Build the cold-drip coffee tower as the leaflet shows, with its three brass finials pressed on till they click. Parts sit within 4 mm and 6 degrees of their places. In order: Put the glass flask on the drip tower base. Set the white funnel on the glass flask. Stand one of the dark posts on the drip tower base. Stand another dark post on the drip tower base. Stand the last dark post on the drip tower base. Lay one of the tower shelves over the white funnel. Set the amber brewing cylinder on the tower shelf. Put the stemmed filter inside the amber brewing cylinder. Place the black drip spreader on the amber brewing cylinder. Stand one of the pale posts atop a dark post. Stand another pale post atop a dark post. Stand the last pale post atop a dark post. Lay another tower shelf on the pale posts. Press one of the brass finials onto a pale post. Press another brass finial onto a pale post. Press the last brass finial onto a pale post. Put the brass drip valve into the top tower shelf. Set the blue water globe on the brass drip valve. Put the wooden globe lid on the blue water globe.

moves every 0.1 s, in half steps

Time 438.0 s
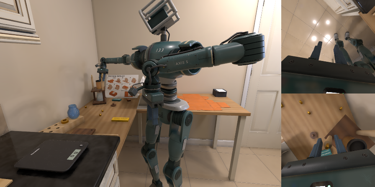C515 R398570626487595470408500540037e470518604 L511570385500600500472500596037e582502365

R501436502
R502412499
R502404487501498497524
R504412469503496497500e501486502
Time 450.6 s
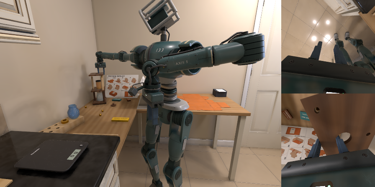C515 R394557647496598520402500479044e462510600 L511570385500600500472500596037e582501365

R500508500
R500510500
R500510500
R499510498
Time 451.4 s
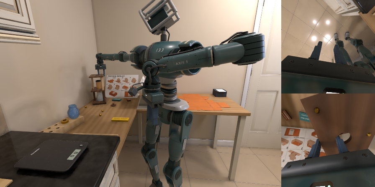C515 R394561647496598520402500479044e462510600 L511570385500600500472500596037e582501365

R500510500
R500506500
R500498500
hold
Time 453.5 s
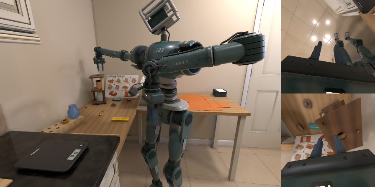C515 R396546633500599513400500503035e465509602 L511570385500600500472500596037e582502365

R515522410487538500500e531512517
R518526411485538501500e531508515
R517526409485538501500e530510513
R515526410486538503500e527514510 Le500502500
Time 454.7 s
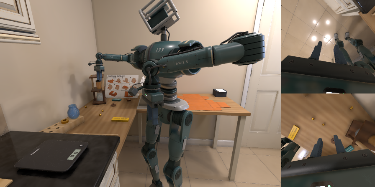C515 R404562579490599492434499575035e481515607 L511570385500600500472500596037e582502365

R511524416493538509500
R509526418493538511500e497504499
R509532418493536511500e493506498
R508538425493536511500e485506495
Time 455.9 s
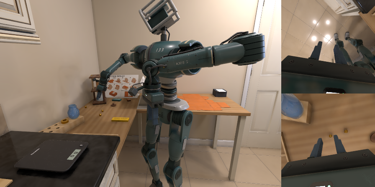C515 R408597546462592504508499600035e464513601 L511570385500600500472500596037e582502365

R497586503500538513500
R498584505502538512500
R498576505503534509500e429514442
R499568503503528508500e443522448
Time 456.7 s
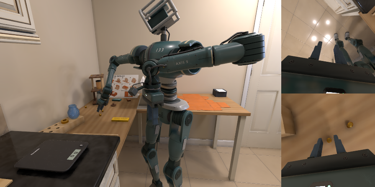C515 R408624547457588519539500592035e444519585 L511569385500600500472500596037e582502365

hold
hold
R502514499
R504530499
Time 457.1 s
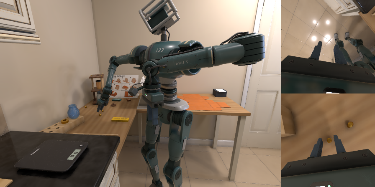C515 R408624547457588519540500592035e443519585 L511570385500600500472500596037e582502365

R502540499
R500540500
R500534500
R502526499498500501500
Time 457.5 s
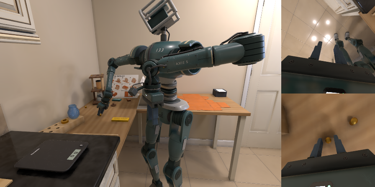C515 R408632547457588519539500592035e440523580 L511570385500600500472500596037e582502365

hold
hold
R499500498
R500500500500500500465
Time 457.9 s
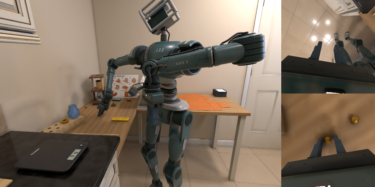C515 R408634547457588518539500592035e440524580 L511570385500600500472500596037e582502365

hold
hold
R500500500
hold
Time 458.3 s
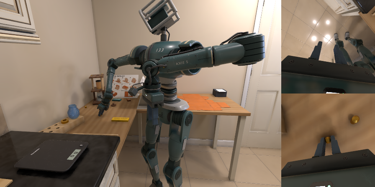C515 R408634547457588518540500592017e440524580 L511570385500600500472500596037e582502365

hold
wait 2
R500476500
R501448502
R503420508500502500500
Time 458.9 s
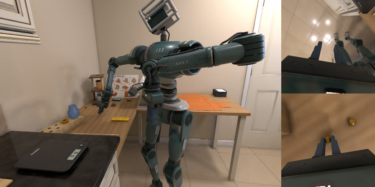C515 R408627547457588518540500592017e442522583 L511570385500600500472500596037e582502365

R506404517500506500500
R514400533500510500500
R520404552500510500500
R529416570502510499500e597462570
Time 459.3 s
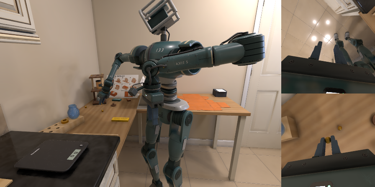C515 R411607555458588521545501589017e455512596 L511570385500600500472500596037e582502365

R533428582502512499500e609468563
R537442589500512500500
R539448594500510500500
R540450596500510500500
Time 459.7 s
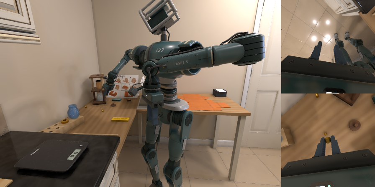C515 R419594573460588524552500585017e478505607 L511570385500600500472500596037e582502365

R538450597500512500500
R538452595500512500500
R538452595500510500500
R532450597502510499500
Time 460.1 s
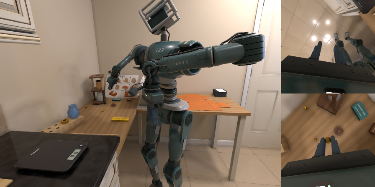C515 R427584593462588527559500581017e500495608 L511570385500600500472500596037e582502365

R524446598502512499500
R510446596500512500500
R498446596500510500500e531464485
R481446596500510500500e509476490
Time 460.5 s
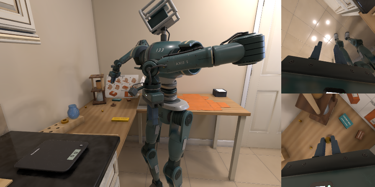C515 R428572614464588530565500576017e511485605 L511570385500600500472500596037e582502365

R467446592500510500500
R452446587500510500500
R442448582500510500500
R437450579500512500500
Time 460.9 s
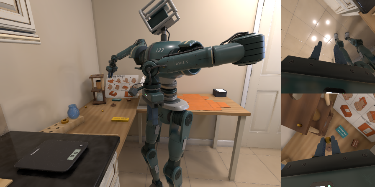C515 R418561632467588533570500571017e506483605 L511570385500600500472500596037e582502365

R437450579500512500500
R437450579500510500500e441524508
R437450579502510499500e436528505
R435450580503512501500
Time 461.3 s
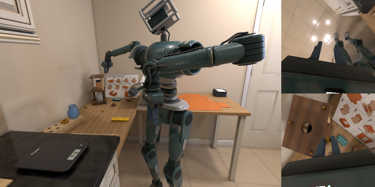C515 R405551648470589535576500565017e493487606 L511569385500600500472500596037e582502365

R437456581503512501500
R442470576501510502500
R449488567500508500500
R465510546
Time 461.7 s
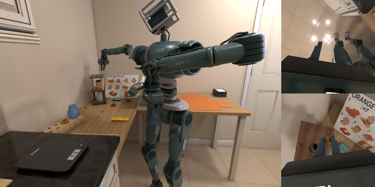C515 R393546662472589536580500560017e475494604 L511570385500600500472500596037e582502365

R480524526
R492518513
R499506504
hold
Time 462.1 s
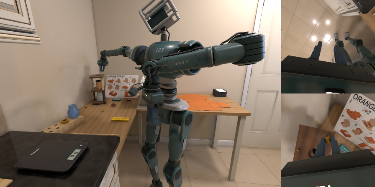C515 R392549665472589537580500560017e469498603 L511570385500600500472500596037e582502365

hold
hold
R499504503
R498506505501500502500
R496510506503500501500
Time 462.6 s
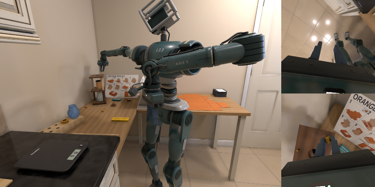C515 R391550665472588537580500560017e469498603 L511570385500600500472500596037e582502365

R496510506
R496508506
R496508506501500502500
R498510505
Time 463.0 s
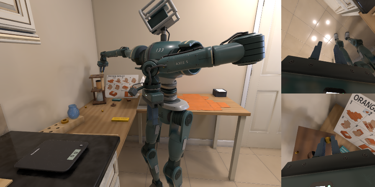C515 R390552666472588538580500560017e468500602 L511570385500600500472500596037e582502365

R498510505503500501500
R499510503
R498510501
R500510500
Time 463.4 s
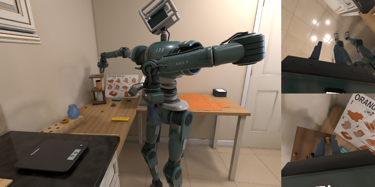C515 R390554667471587539580499560017e467500602 L511570385500600500472500596037e582502365

R500510500
R500510500
R500512500
R500512500
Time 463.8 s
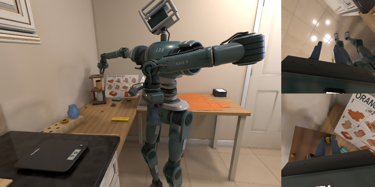C515 R390556667471587540580499560017e467501602 L511570385500600500472500596037e582502365

R500512500
R500500500
hold
hold
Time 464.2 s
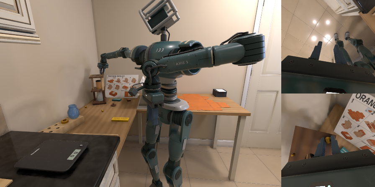C515 R390556667471587539580499560017e467501602 L511570385500600500472500596037e582502365

hold
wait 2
R500506500
R500510500
R499516498
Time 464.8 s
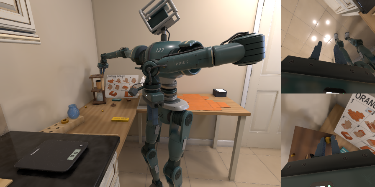C515 R390556667471587540580500560017e467501602 L511570385500600500472500596037e582502365

R497520499
R497522499
R496526499
hold
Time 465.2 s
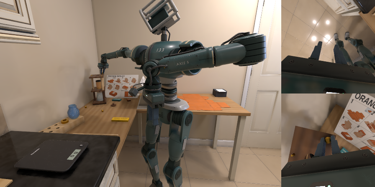C515 R390556667470586541580500560017e468501602 L511570384500600500472500596037e582502365

hold
hold
R497512497
R497504497
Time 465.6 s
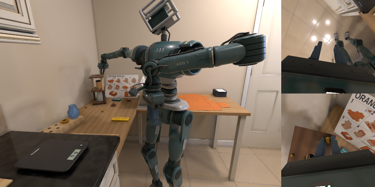C515 R390557667470587540580499560017e468501602 L511570385500600500472500596037e582502365

R497498499
R499496498
R499494498
R500496500498500501500
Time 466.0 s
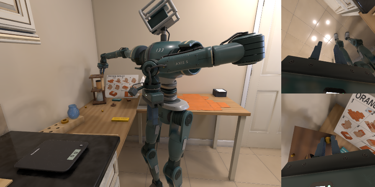C515 R390556667471587539580499560017e467501602 L511570385500600500472500596037e582502365

hold
hold
hold
R499502498
R497508499500500500518
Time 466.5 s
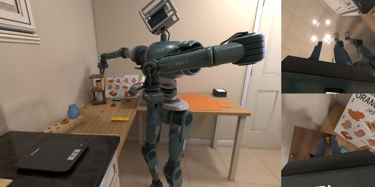C515 R390556667471587539580499560017e467501602 L511569385500600500472500596037e582502365

hold
hold
hold
R501498502
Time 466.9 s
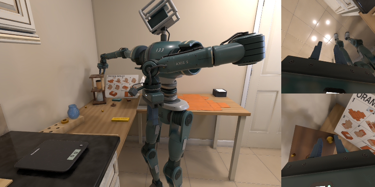C515 R390557667471587539580499560035e466501602 L511570385500600500472500596037e582502365

R501476502
R501450497
R505428483497504499500
R509424465497506499500
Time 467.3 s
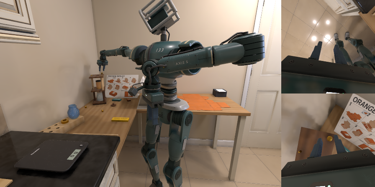C515 R390546665472588539581500559035e467498602 L511570385500600500472500596037e582502365

R511450435495508498500
R516484407495510498500e555456511
R520512393494510496500e549464508
R522524393494510496500e539470503
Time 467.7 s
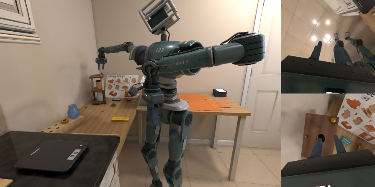C515 R394543646476590538585500553035e477489603 L511570385500600500472500596037e582502365

R520530393494512496500e525476500
R520530393492512496500
R519530392492512496500
R520530393492512496500
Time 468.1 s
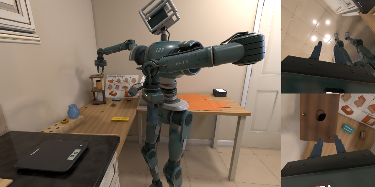C515 R398549624482592536589500546035e481484603 L511570385500600500472500596037e582502365

R517530392494510496500
R518530394494510496500
R518530394493510498500e487506498
R519530396493512498500
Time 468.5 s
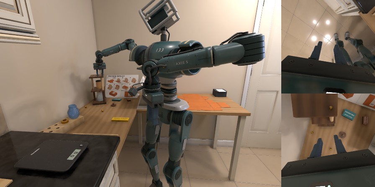C515 R401555602485593533592500539035e480482602 L511570385500600500472500596037e582502365

R518530394493512498500
R519536396492512496500
R517548403492510496500
R514564414493510498500
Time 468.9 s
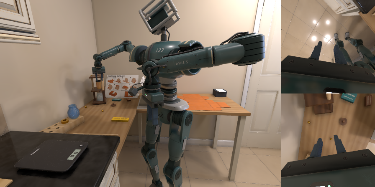C515 R405564581490595530595500532035e473486601 L511570385500600500472500596037e582502365

R510580431495512498500
R507594449495512498500
R506604468493512498500
R502608482491510499500
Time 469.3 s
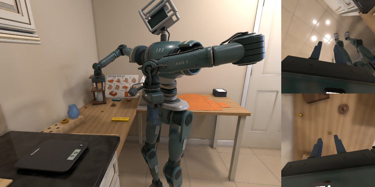C515 R407584571494596527597500523035e463494599 L511570385500600500472500596037e582502365

R502608493493510498500
R501610496494510500500
R499610498494512500500
R499608498494512500500
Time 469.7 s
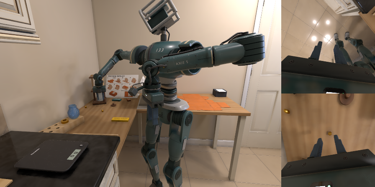C515 R407607570496597523599500515035e455504596 L511570385500600500472500596037e582502365

R500596500496510499500
R500582500496506499500
R500564500
R499546498
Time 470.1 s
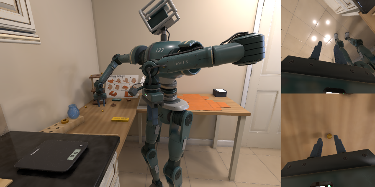C515 R407623570498598520599500512035e451515592 L511570385500600500472500596037e582502365

R500524500
hold
R500498500
R499498498500502500500
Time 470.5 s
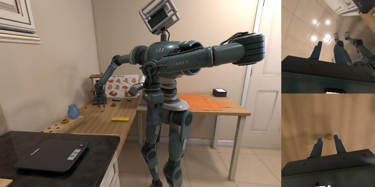C515 R407625570498598520599500512035e450517591 L511570385500600500472500596037e582502365

hold
hold
R502514499
R506528498
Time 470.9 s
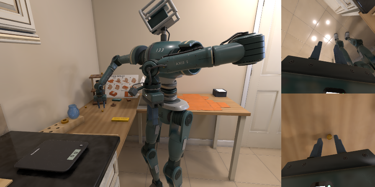C515 R407627570498598520599500511035e450518591 L511570385500600500472500596037e582502365

R506538498
R502540499
R500534500
R500524500
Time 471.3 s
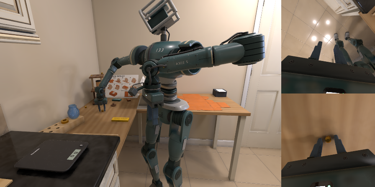C515 R408634570498598520599500511035e448523589 L511570385500600500472500596037e582502365

R500512500
hold
hold
R500498500500500500464
hold
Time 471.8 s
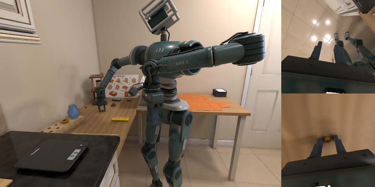C515 R408635570498598520599500511034e448524589 L511570385500600500472500596037e582502365

R498500501
hold
R500500500
hold
hold
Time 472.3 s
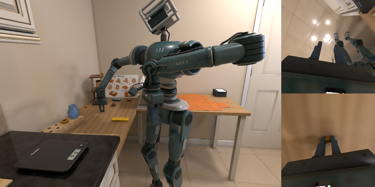C515 R408635570498598520599500511017e448524589 L511570385500600500472500596037e582502365

hold
R500478500
R499454504
R498428518
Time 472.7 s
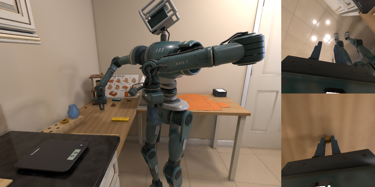C515 R408629571498598520599500511017e449521590 L511570385500600500472500596037e582502365

R496416535
R492410549
R492410556500498500500
R493410558e540434524
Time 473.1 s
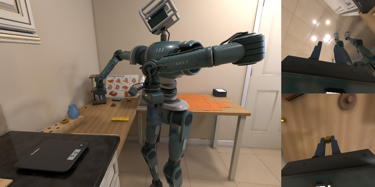C515 R406610581497598520599501512017e454506595 L511570385500600500472500596037e582502365

R493410558e541440520
R491410558e539446516
R491410560
R491410558
